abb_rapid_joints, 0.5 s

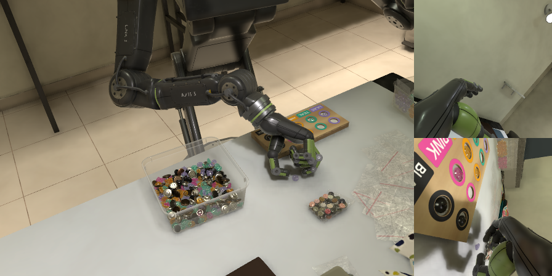R joints 28 20 -46 102 19 -53 -39, 535 -32 13, 68 -16 -72, 23 97 0, 12, tips 17 27 106, 18 66 107, 6 43 74, -10 40 66, -21 39 60. L joints 38 39 -16 120 46 -44 89, 544 133 390, 38 -92 -11, -91 -35 -22, 96, tips 15 12 123, 21 -106 124, 4 -106 125, -13 -107 122, -28 -104 102. Torso joints 341. Camera 1066 -311 602, -77 15 -62, 26 96 -9
T_ROB_R: MoveAbsJ [28.0,20.2,-45.8,102.1,18.9,-53.5,-39.4], vmax, fine, tool0;
T_ROB_R: g_MoveTo 12.0;
T_ROB_R: Set_thumb [17.3,27.5,106.3];
T_ROB_R: Set_index [17.9,65.7,107.5];
T_ROB_R: Set_middle [5.9,43.2,73.9];
T_ROB_R: Set_ring [-9.8,40.5,66.2];
T_ROB_R: Set_little [-21.3,39.3,59.8];
T_ROB_L: MoveAbsJ [38.5,38.5,-15.7,119.8,46.3,-44.2,88.7], vmax, fine, tool0;
T_ROB_L: g_MoveTo 96.0;
T_ROB_L: Set_thumb [15.0,12.0,123.1];
T_ROB_L: Set_index [21.1,-105.6,124.2];
T_ROB_L: Set_middle [4.0,-106.2,125.3];
T_ROB_L: Set_ring [-12.6,-106.9,121.5];
T_ROB_L: Set_little [-28.1,-104.4,102.2];
Set_torso [341.3];

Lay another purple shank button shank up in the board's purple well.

T_ROB_R: MoveAbsJ [29.3,23.0,-47.8,99.8,26.5,-48.2,-45.0], vmax, fine, tool0;
T_ROB_R: g_MoveTo 12.1;
T_ROB_R: Set_thumb [17.3,27.3,106.4];
T_ROB_R: Set_index [17.8,65.8,107.5];
T_ROB_R: Set_middle [5.9,43.2,74.1];
T_ROB_R: Set_ring [-9.8,40.5,66.3];
T_ROB_R: Set_little [-21.0,39.3,59.9];
